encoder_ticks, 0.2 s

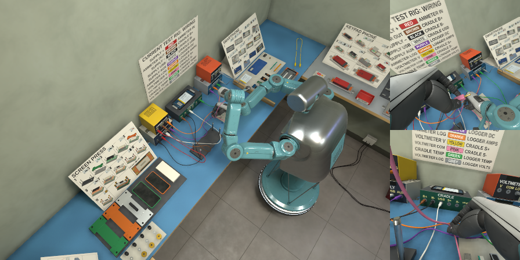R joints 113 -15 -95 73 -147 71 -56, 640 222 51, 34 50 -80, 94 -26 23, 0, tips 16 41 125, 17 51 125, 6 45 63. L joints 125 50 -48 97 -89 102 -128, 552 229 297, -3 -34 -94, -100 8 0, 0, tips 8 -35 124, 17 -54 126, 6 -46 63. Torso joints 92. Base. Camera 76 1067 1474, 35 -40 -85, -77 -64 -1
3333,1881,970,2873,380,2857,1413,0,16,41,125,17,51,125,6,45,63,3471,2612,1500,3148,1040,3208,589,0,8,-35,124,17,-54,126,6,-46,63,92,0,0,2048

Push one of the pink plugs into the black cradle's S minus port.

3339,1882,973,2880,384,2863,1412,0,16,53,120,18,40,121,6,45,63,3475,2609,1503,3138,1043,3210,589,0,13,-45,121,18,-45,123,6,-46,63,92,0,0,2048
